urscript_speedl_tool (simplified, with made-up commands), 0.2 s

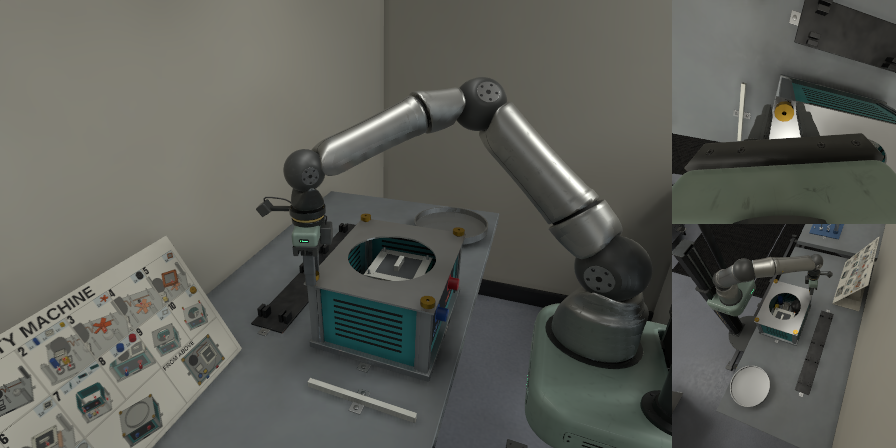R -71 479 743, -1 100 0, 10 0 99, 34. Base. Camera 671, -2 44 90, 100 5 0

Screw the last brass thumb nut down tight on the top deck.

speedl(in_tool([-0.001, 0.001, 0.003, -0.02, -0.02, -2.12]), a=5)
rq_move(176)
set_base([0.000, 0.000, 0.00])
